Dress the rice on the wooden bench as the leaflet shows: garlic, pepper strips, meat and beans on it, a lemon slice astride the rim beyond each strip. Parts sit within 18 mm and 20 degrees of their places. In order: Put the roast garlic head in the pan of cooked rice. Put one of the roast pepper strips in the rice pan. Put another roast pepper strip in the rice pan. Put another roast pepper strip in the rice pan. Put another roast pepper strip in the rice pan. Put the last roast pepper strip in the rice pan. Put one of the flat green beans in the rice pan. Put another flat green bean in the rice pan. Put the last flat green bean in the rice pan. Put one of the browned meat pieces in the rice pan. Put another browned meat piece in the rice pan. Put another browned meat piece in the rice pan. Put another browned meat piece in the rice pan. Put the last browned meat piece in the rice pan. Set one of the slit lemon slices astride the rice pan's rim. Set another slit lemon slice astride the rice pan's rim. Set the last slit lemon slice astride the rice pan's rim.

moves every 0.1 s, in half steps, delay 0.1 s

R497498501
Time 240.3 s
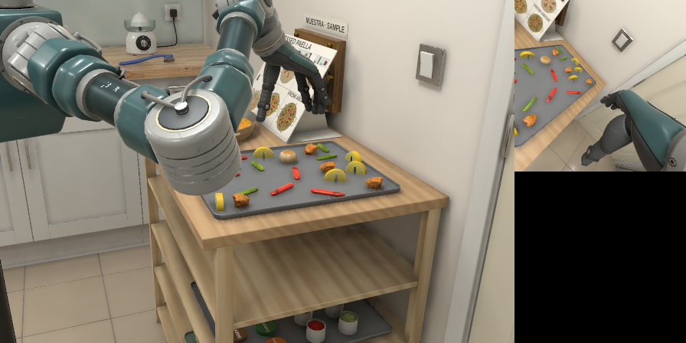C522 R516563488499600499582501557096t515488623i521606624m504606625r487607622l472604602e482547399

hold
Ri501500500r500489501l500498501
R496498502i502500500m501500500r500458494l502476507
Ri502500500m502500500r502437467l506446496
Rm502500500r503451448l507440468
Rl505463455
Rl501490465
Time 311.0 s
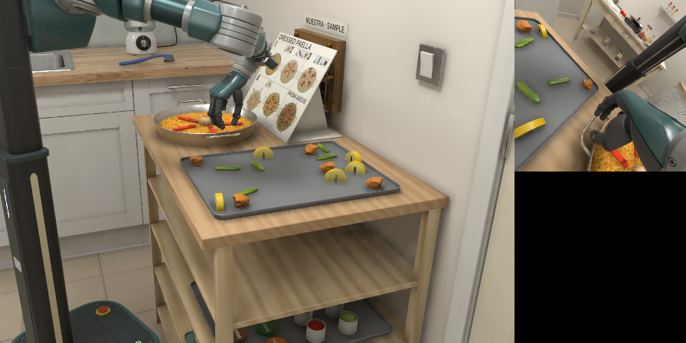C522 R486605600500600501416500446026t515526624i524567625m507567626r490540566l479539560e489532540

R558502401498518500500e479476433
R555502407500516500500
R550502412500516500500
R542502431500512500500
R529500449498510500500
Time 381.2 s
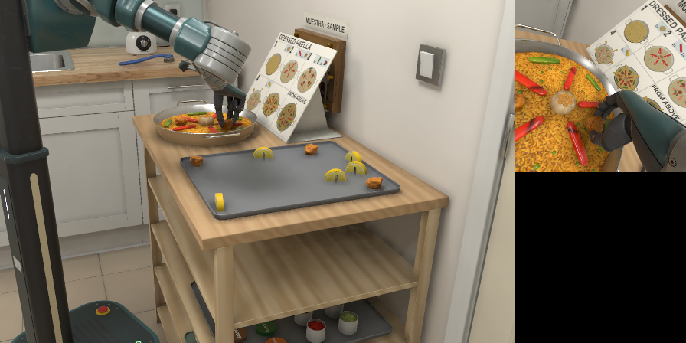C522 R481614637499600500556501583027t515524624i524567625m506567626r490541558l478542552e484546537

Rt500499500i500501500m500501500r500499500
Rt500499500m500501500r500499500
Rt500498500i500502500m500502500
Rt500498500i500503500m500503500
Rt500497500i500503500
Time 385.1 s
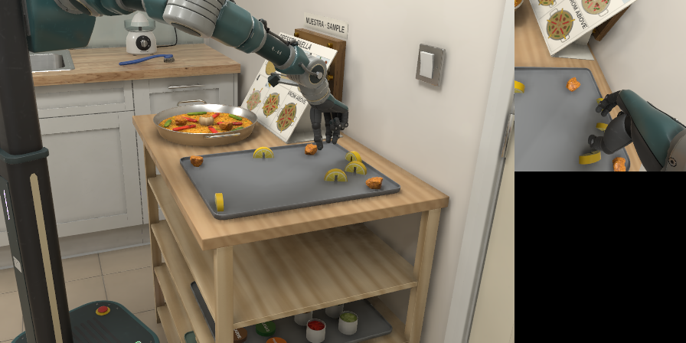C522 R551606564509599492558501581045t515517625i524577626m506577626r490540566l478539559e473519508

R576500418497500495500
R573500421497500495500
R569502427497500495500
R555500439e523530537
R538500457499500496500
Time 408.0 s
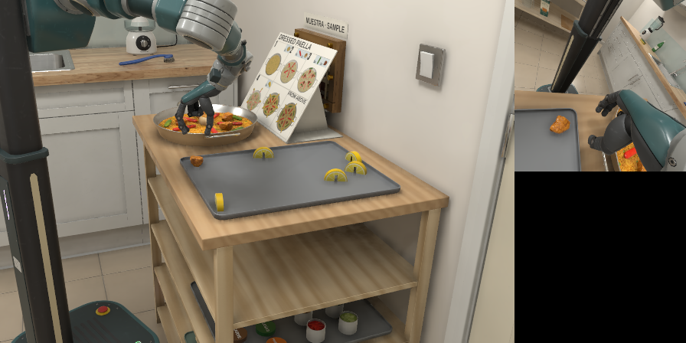C522 R463605588499600500404499529046t515516625i524577625m506578625r490541566l479539560e476523512

R502502442498512500500
R500500470500508500500
hold
hold
hold
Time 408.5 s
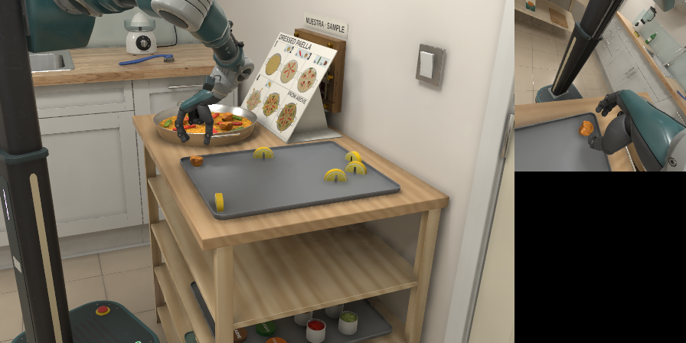C522 R464606574499600500408499540046t515516625i524577625m506578625r490541566l479539560e468514504

hold
hold
R498520502
R498538502
R498552500498498502500
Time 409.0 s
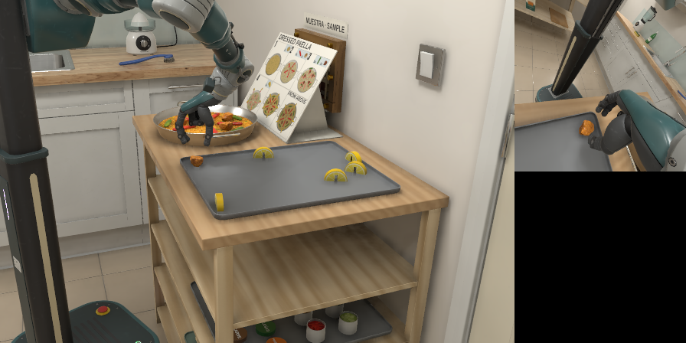C522 R464608575499600500408499539046t515516625i524577625m506578625r490541566l479539560e469514504

R500550500t500502500i500498500m500498500
R498542502t500506500l500500499
R496528501t500502500l500501500
R496512499l500501500
Rt500498500l500500501
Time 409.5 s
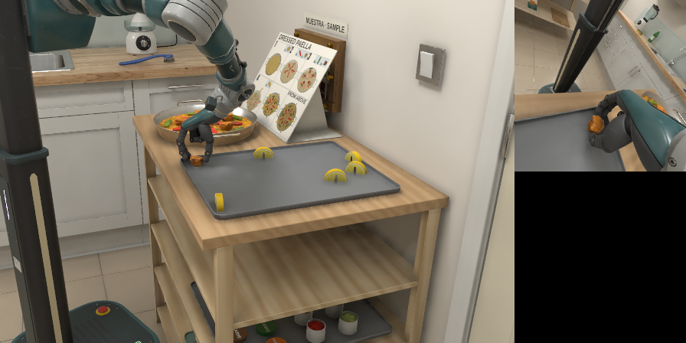C522 R464618575498600499408499539040t515520625i524575625m506576625r490541566l479539559e472520508

hold
Rt500503500i500497500m500497500
Rt500505500i500495500m500495500
Rt500505500i500495500m500495500l500500499
Rt500505500i500495500m500495500
Rt500505500i500495500m500495500
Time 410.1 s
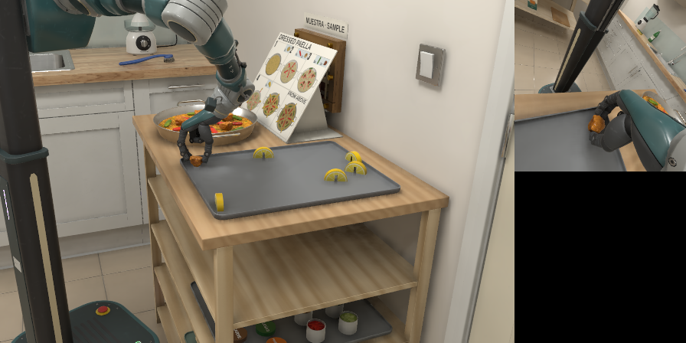C522 R464619575498600499408499539033t515523625i524570625m506571625r490541566l478539560e472521508

Rt500499500i500495500m500500499
Rt500502500i500499500m500499500
Rt500507498i499498499m500497499r500500499
Rt501511498i499498499m500495499r500500497l501500497
Rt501509498
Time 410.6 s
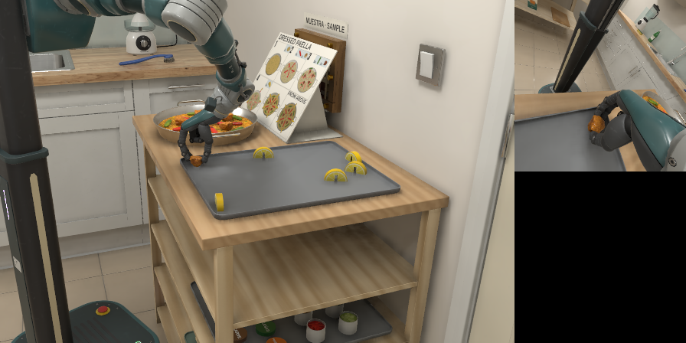C522 R464618575499600499408499539029t515525624i524567625m506570626r490541565l478539559e472521508

Ri500496499r500500497
Rr500500497l501501498
Rl501501498
Rr500500497l500500498
R498490500l500500498
R498472500
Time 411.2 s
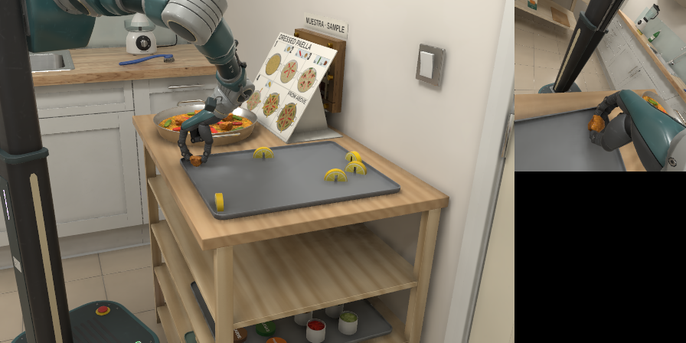C522 R464618575498600499408499539028t515525624i524567625m506569626r490541560l479540554e472521508

R497446508r500501498l500501499
R496418518500502500500
R492418545
R489440581
R487470611
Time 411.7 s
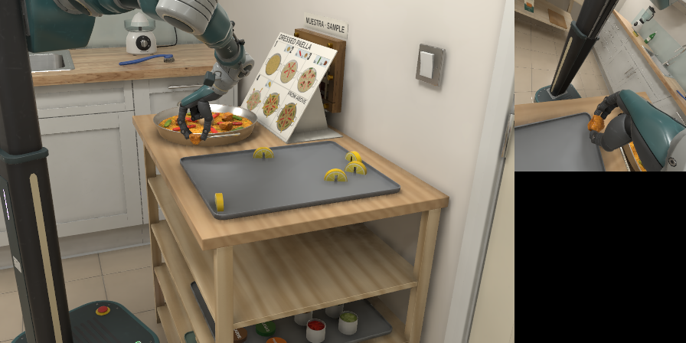C522 R463603580499600499408499539028t515525624i524567625m506569626r490541558l478541553e470516505

R487486621500502500500
R487496623e553560584
R485498623500502500500
R485500623500502500500
R485502621
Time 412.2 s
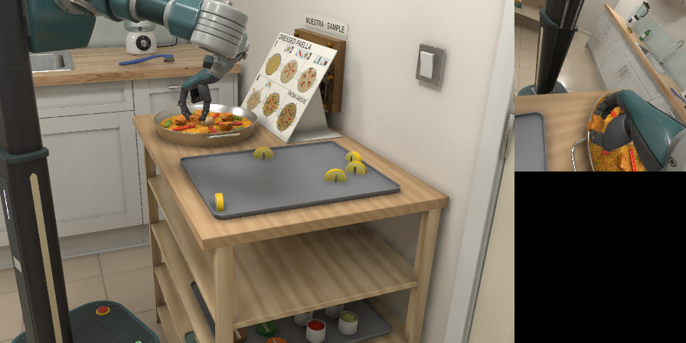C522 R461601610498600499408499540028t515525624i524567625m506569626r490541558l478541553e483531524

R488520601
R489550569502502500500
R491568533
R494560511
R498536502
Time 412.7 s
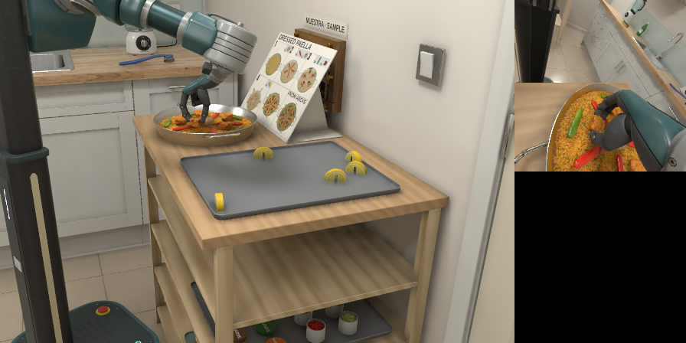C522 R459610629498600499409498541028t515525624i524567625m506569626r490541558l478541553e488543544

R498516500
Rt500504499i500498499m500497499
Rt499500500i500499500m500499500
Rt500499500i500501500m500501500
Rt500499500i500502500m500502500
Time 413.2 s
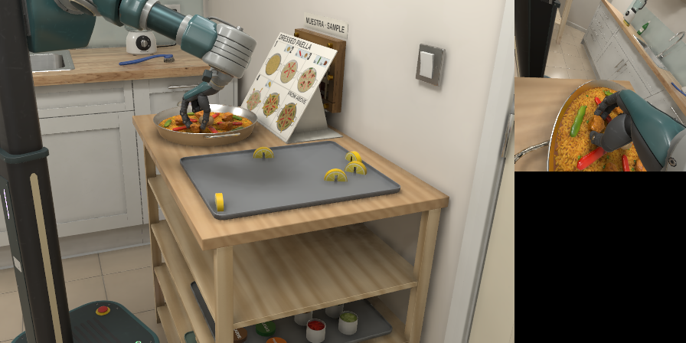C522 R459614629498600499409498541030t515523625i524568625m506570626r490541558l478541553e487545545

Rt500498500i500503500m500503500
hold
Ri500503500r500500501l500500501
Rr500500502l501498503
Rt500498500i500503500m500502500r500497503
Rr500499505l501498503
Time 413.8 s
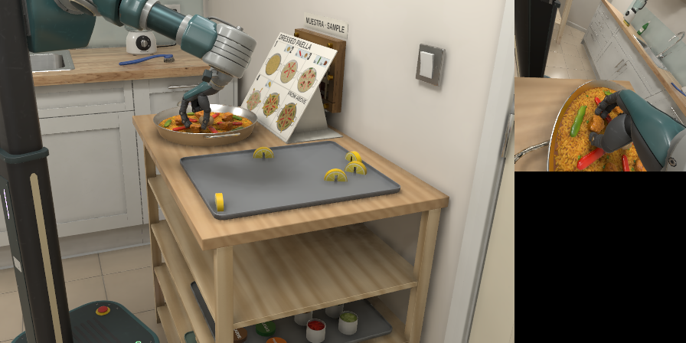C522 R459614629498600499409498541036t515521625i524572625m506573626r490541560l479539555e487545545

Rl500500502
Rr500501503l500500502
Rr500500502
Rr500500502l500500502
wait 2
R496480499
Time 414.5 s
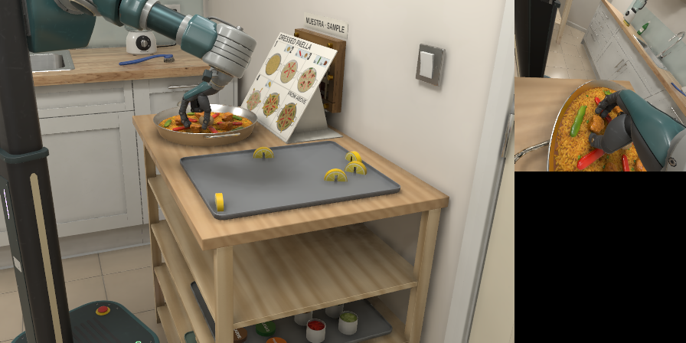C522 R459614629498600499409498541039t515520624i524574625m506575626r490540565l479539559e487545545

R501460496500502500500t500503500i499497500m500496499
R523446481500512498500t500505500i499495500m500494499e503462466
R548452458498522500500t500505500i500495500e496452441
R571470437498528500500t500502500i500499500m500499500
R583488427500532500500t500506499i500498500m500498500r500500499l500501499
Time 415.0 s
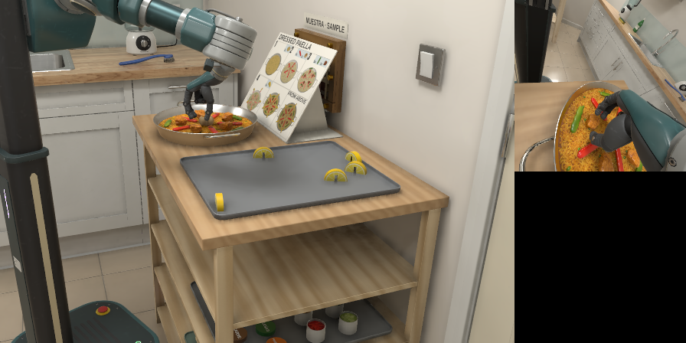C522 R463605626498600499412499548030t515524624i523569625m506569625r490540566l479539559e487539539

R589500421500534500500t500501500i500499500m500500501r500500501l500501500
R589502421500534500500t500505499i500497500m500498500r500500499l500500499
R589504423500534500500t500499500i500499500r500500501l501500501
R589504423498534498500
R591502424498536498500
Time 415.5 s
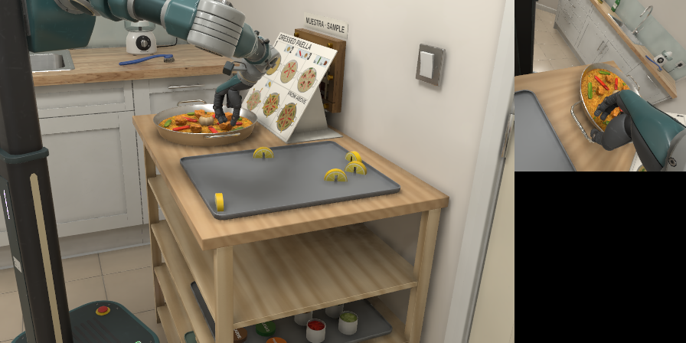C522 R486604607498600500429498571024t515528624i524567625m506568625r490540565l479539559e481529520

R589502423498534500500
R589502423500534500500
R589502423500534498500
R589502421500536498500
R587502423498534498500
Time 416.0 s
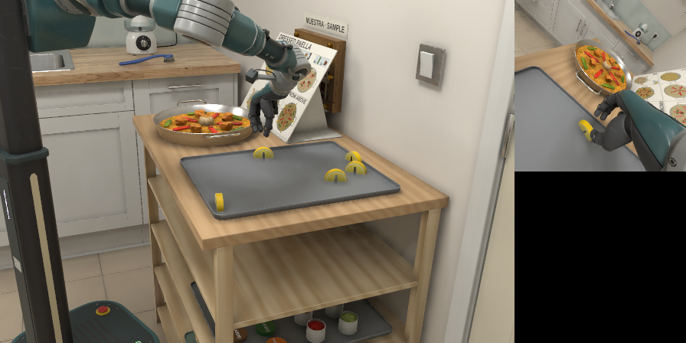C522 R509605587498600500454499589025t515527624i524567625m506567625r490540566l479539560e476523512

R587502423498534500500
R589502425500534500500
R589502423500534498500
R587502423498534498500
R585502427498534498500e515518522
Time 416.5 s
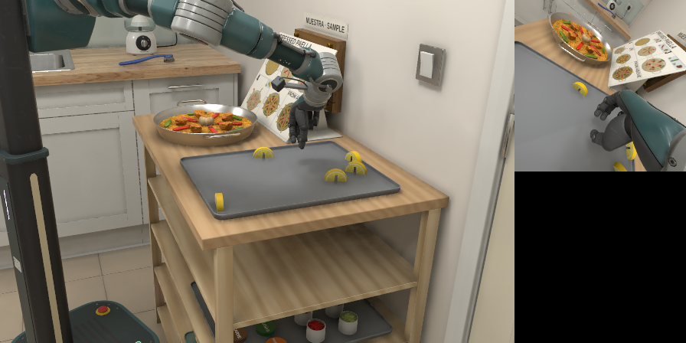C522 R535606566498600500485500599025t515527624i524567625m506567625r490540566l479539560e476524512

R578500432500532500500e522522531
R564500446500524498500
R544500460498518498500
R521500479
R503498492498504500500
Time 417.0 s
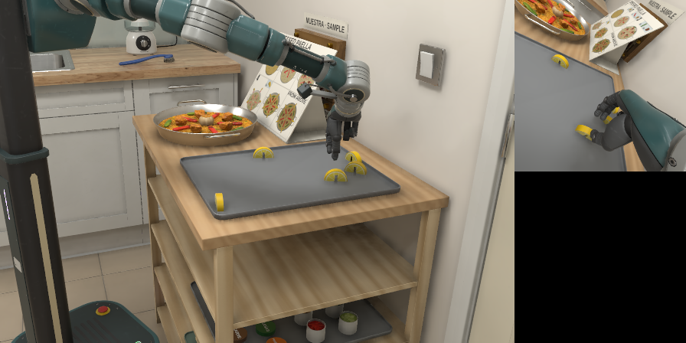C522 R551607553499600500506500600026t515527624i524567625m506567625r490540566l479539560e479527517

hold
hold
hold
R498514500
R498532502
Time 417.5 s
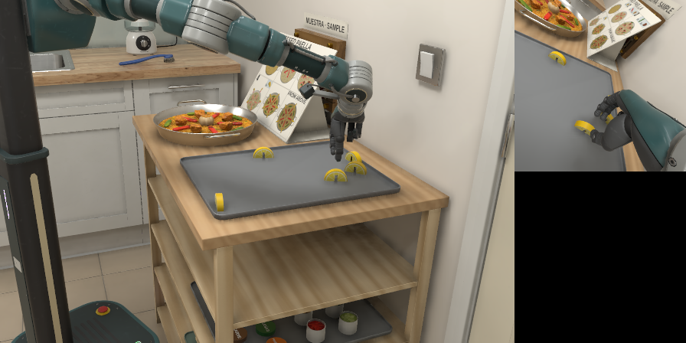C522 R552607551499600500508501600026t515527624i524567625m506567625r490540566l479539560e479528518

R496544501
R496542501500502498500t500501500i500498500m500498500
R496532499t500503500m500499500r500500499
R496522501t500501500m500499500
Rt500502500i500499500m500499500
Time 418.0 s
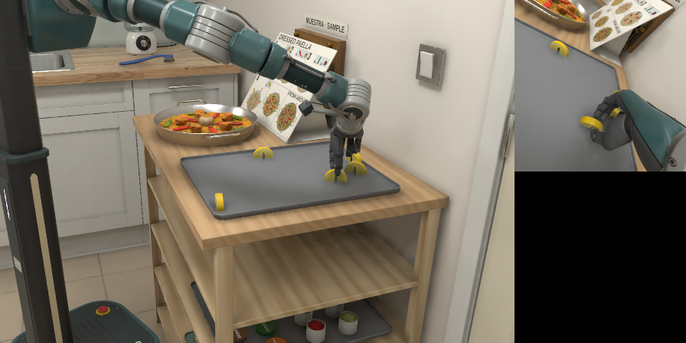C522 R552617551499600500509500600022t515528624i524565625m506566625r490540566l479539560e480533521

R496502501t500506499i500497499m500496499r500500497l500500498
Rt500501500i500499500m500499500r499500500l500499500
Rt500504499i500497499m500498499r500500499l500500499
Rt500501501i500497501m500497501r500500502l500500501
Rt500502501
Rt500502501i500497501m500497501
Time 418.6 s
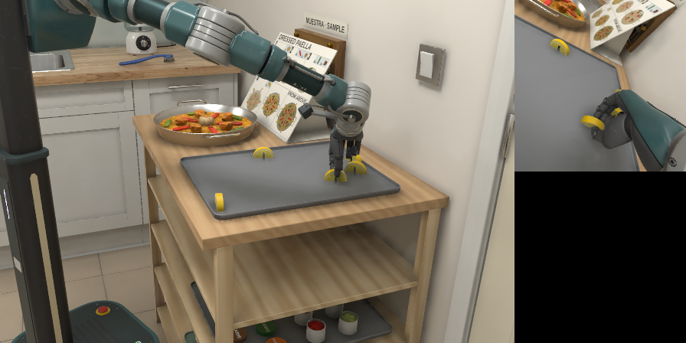C522 R552618551499600500509501600015t515533624i524562625m506563625r490540565l479539559e481534522

Rt500504500i500494500m500495500
Rt500501500i500493500m500494500
Rt500503499i500497499m500499499
Rt501509497i499497498m500498498r500500498l500500499
Rt501511497r500500497l501500497
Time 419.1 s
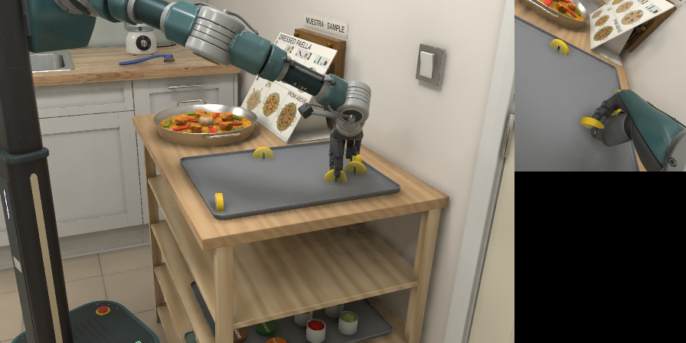C522 R552618552499600500509500600011t515532625i524557626m506558626r490540566l479539560e481534522

Ri499496499m500497499r500500497
Rm500496499r500500497l501500497
Ri499495498r500500497
Rr500500497l500500498
hold
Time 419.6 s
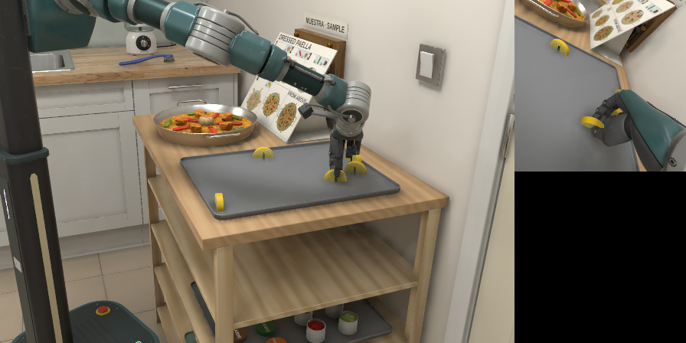C522 R552618551499600500509501600009t515534624i524558626m507559626r490540562l479539556e481534522

Rr500501498l500501498
R494496501
hold
Rr499501499l500501499
hold
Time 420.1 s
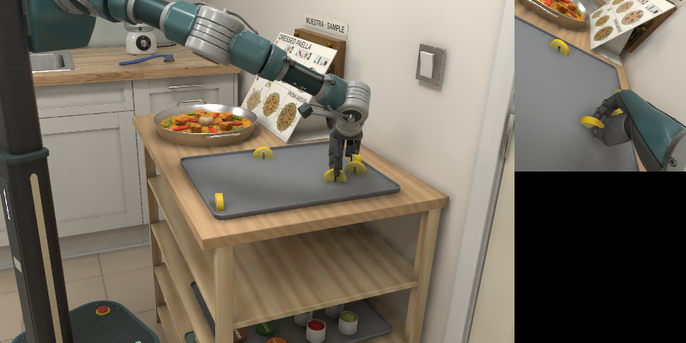C522 R552618551499600500509501600009t515534624i524558625m507559626r490541558l479541553e480534522

hold
R496480501m499496498r500501499
R494460503500498500500
R487442506502490498500
R476440513504478499500
R464452525505468497500
R453468536507464495500
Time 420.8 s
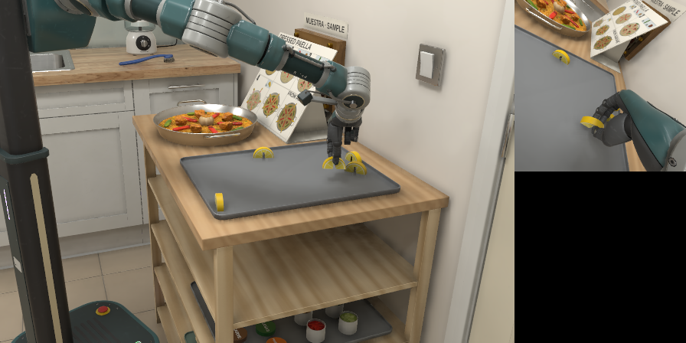C522 R550608553500600501502499600009t515534624i524558625m506559625r490542558l478541553e479529517

R444482541507460495500
R442488541506460497500
R442492542506460497500
R442492542506460497500
R442490541507460495500
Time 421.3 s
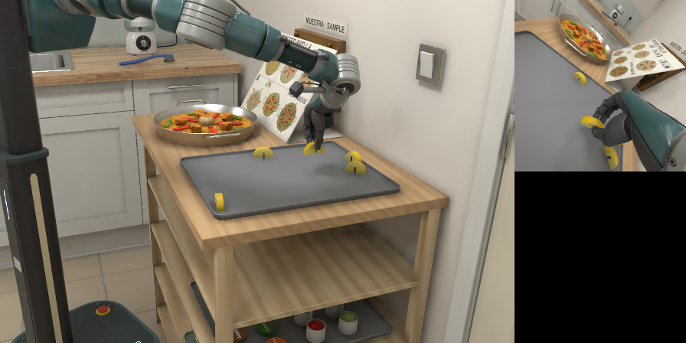C522 R538604563502600507469495595009t515534624i524558625m506559625r490542558l478541553e477525514

R442490541507460495500
R442492541507460495500
R444492543506460497500
R444492543505460497500
R444492543505460495500
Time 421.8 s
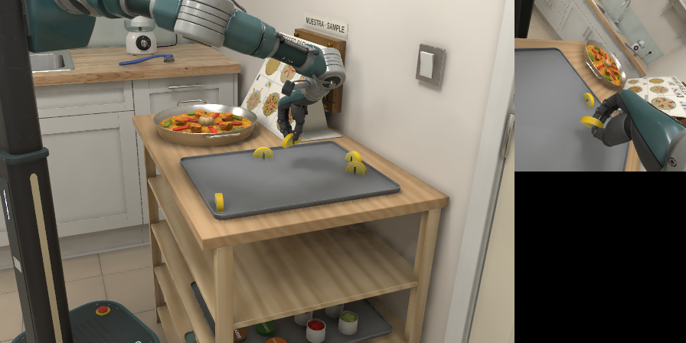C522 R523602574503599514435491576009t515534624i524558625m506559625r490542558l478541553e476524513

R442492541507460495500e509498509
R442490541506460497500
R444490541506462497500
R444492543506460497500
R444492541507460495500
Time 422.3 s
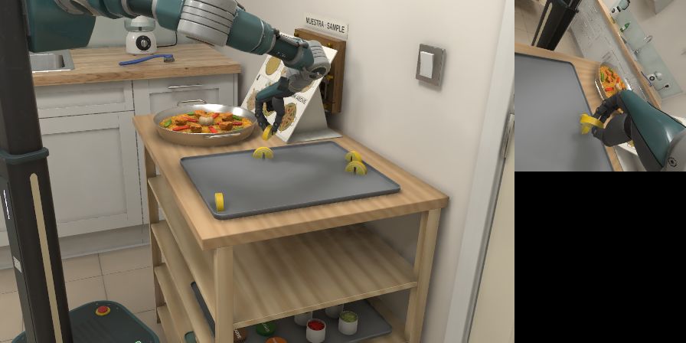C522 R511600584501598519415491552009t515534624i524558625m506559625r490542558l478541553e478524515

R444492543507460495500
R444494541506462497500
R444494543506460497500
R444496543506460497500
R444496543505460495500
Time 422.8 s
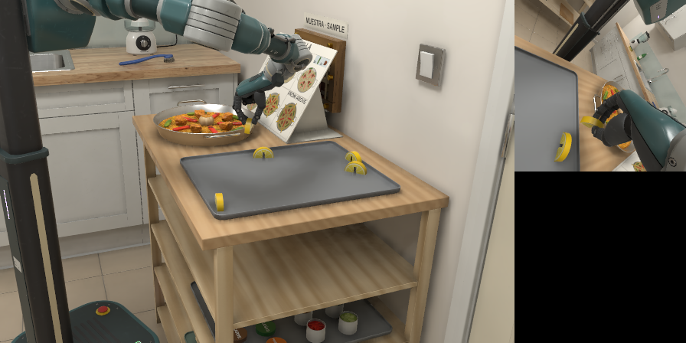C522 R497599594497597525402492519009t515534624i524558625m506559625r490542558l478541553e480527519

R444498541505460495500
R444500541507460495500
R446508541506462497500
R450516540506462497500
R462528529505468497500
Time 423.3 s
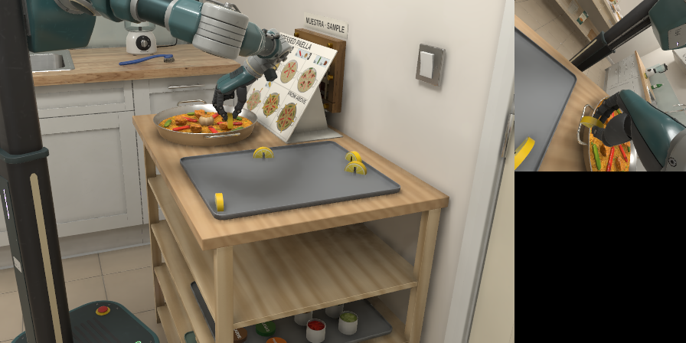C522 R482599606491596528402497481009t515534624i524558625m506559625r490542558l478541553e484534529

R475534517505474497500e510516530
R489524505502486498500
R496508501
hold
hold
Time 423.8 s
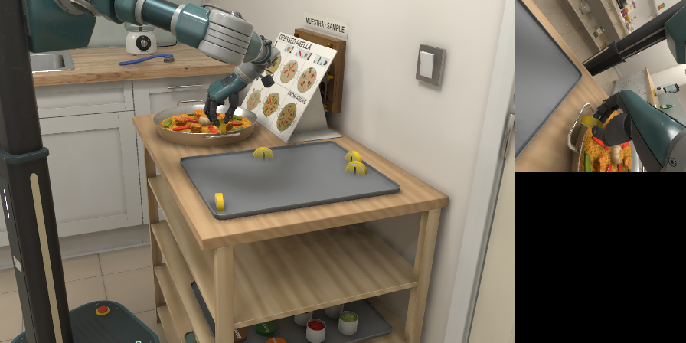C522 R478604609489595529406499467009t515534624i524558625m506559625r490542558l478541553e486536532

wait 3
R498500500
hold
R498500500
R498500500
hold
hold
R498504500
R500510500
R500514502
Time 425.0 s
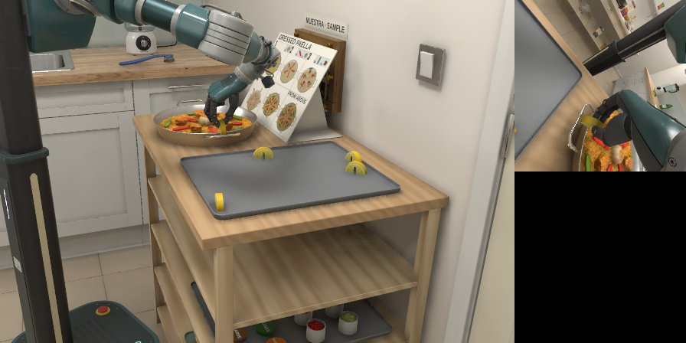C522 R479605609489595529406499467009t515534624i524558625m506559625r490542558l478541553e486536533

R497516504
R495518505
R495518505
R495516505
R495514505
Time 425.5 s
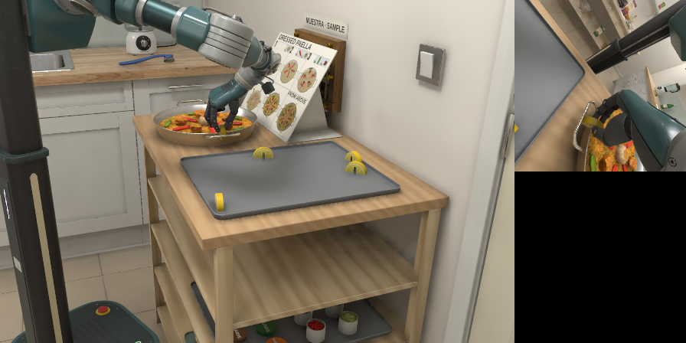C522 R479609610489595529406499467009t515534624i524558625m506559625r490542558l478541553e486539534

hold
hold
hold
Rt500504499i500498499m500498499
Rt501500500i500500501m500499500
Rt500499500i500501500m500501500
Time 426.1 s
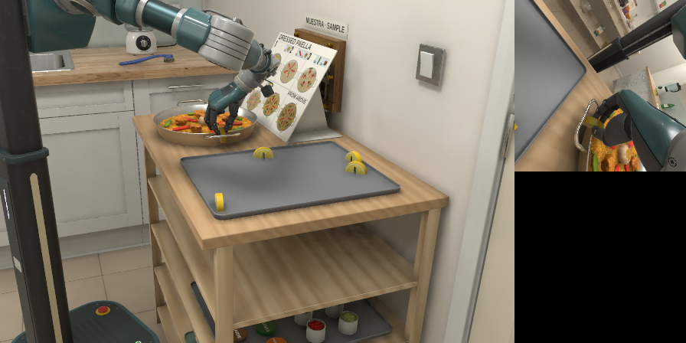C522 R478611610489595529406499467010t515534624i524559625m506559625r490542558l478541553e486539535

Rt500498500i500501500m500502500
Rt500498500i500502499m500503500
Rt500497500i500503500m500503500
Rt500491500i500508500m500507500r500500502l500499502
Rt500490500l501498503
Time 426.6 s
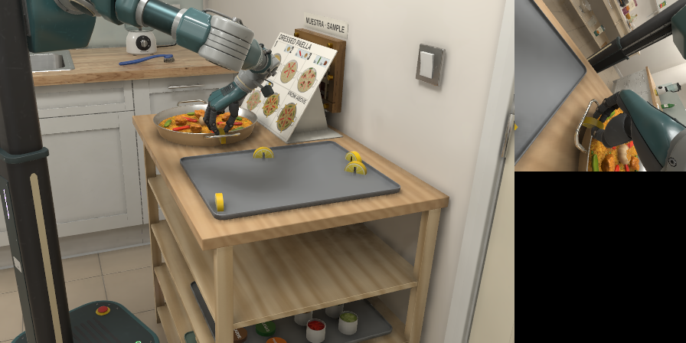C522 R478611610489595529406499467015t515532624i524561626m506562626r490542558l478541552e486539535

Rt500492500r500499506l501498503
Rt500499500m500502500l501498503
Rr500499505l500500502
Rt500502500r500500502l500500502
Rr500500502
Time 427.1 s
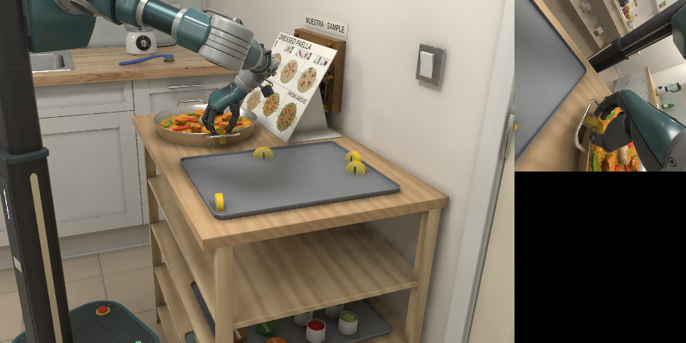C522 R478611610489595529406499467030t515523624i524568626m506569626r490541564l479538557e486540535

Rt500501500l500500502
hold
hold
R499482494
R500464486498500500500t500501500i500499500m500499500
R503450464494500497500t500502500
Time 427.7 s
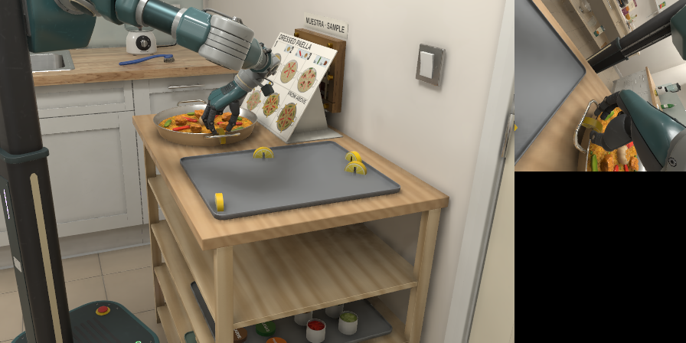C522 R479609610489595529406499467029t515525624i524568626m506569626r490541566l478539559e486539535

R504450440488502496500
R504466414482506496500m500499500
R502488397478506495500
R499504391476506495500
R499506391476506495500
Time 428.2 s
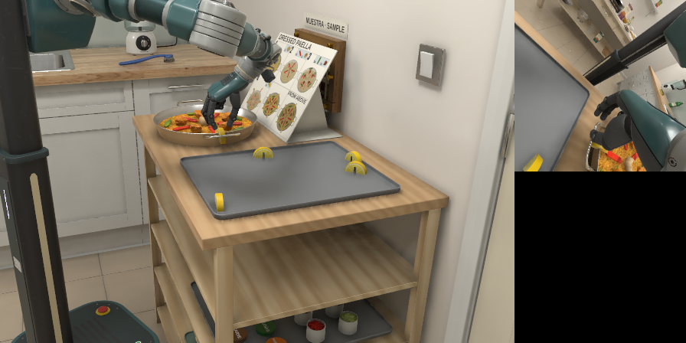C522 R480602590493598517405498470026t515526624i524567626m506567626r490541566l478539559e482531523

R499506391476506495500
R499506391479506493500
R499508391479506493500
R499508391476506495500
R499508391476506495500
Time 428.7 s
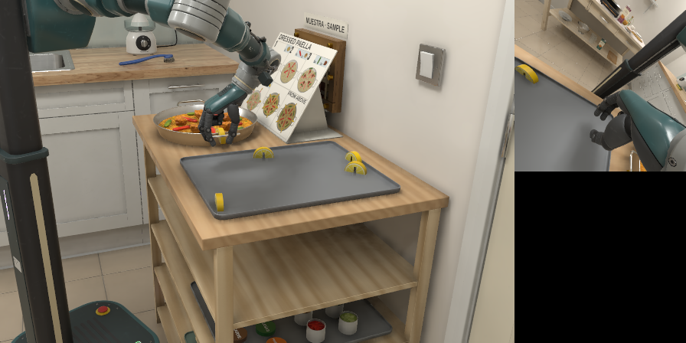C522 R481604562498600499403498476026t515526624i524567626m506567626r490541566l478539559e474521510

R501506391476508495500
R499506391476508495500
R499506391478506495500
R500508395479506493500
R501506405481506493500
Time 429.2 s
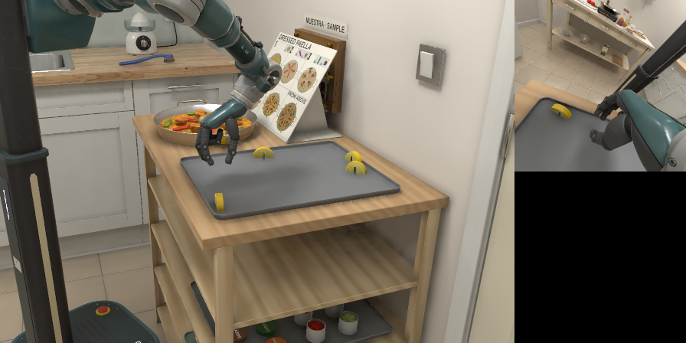C522 R482606531502597478402498482026t515526624i524567626m506567626r490541566l478539559e466510501

R498506425484504496500
R497502445488502498500
R498502471
R499500490
hold
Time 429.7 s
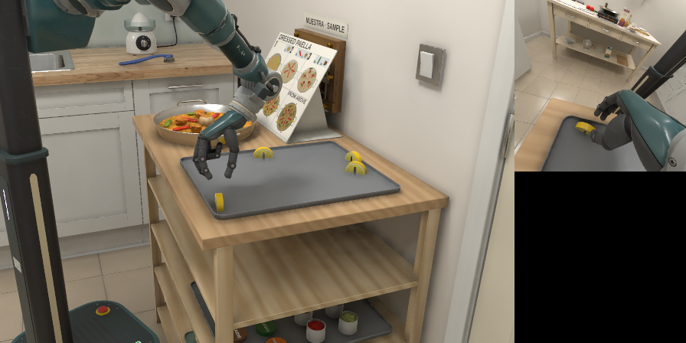C522 R482607519504595470401499485026t515526624i524567626m506567626r490541566l478539559e464506500

hold
R498498502
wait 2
R499516496498502498500
R499534492
R500544488
R500542488i500499500
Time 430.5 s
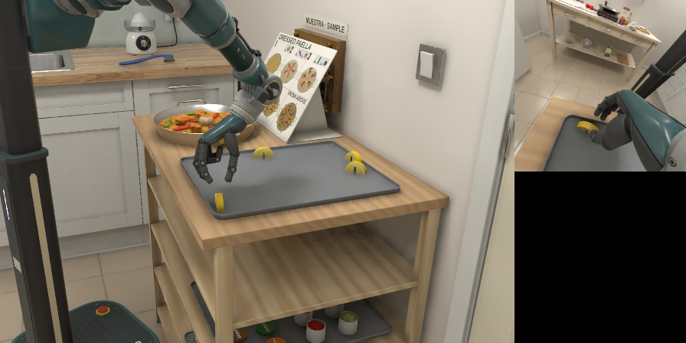C522 R482611517504595469401500485026t515526624i524567626m506567626r490541566l478539559e465509501

R498534488t500505499i499496499m500497499r500500499l500501499
R499524492t500502500i500498500m500498500r500499500l501500500
Rt500504499i500498499m500498499
R498502500t500499500i500501500m501500500
hold
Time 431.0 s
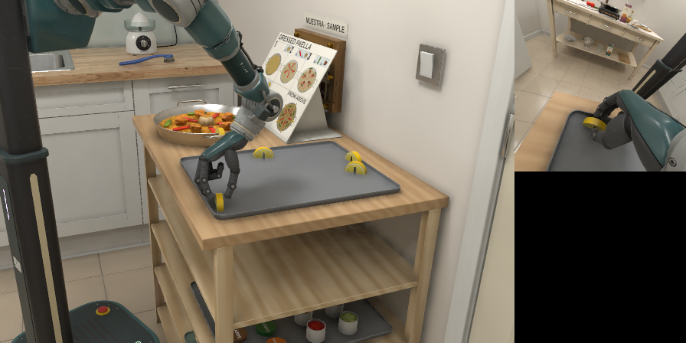C522 R482617515504595469401500485020t515530624i524565625m506565625r490540566l479539559e467511502

Rt500502501i500497501m500496501
Ri500496500
Rt500504500i500495500m500495500
Rt499506500i500494500m500494500
Rm500494500
Rt500500499m500499500
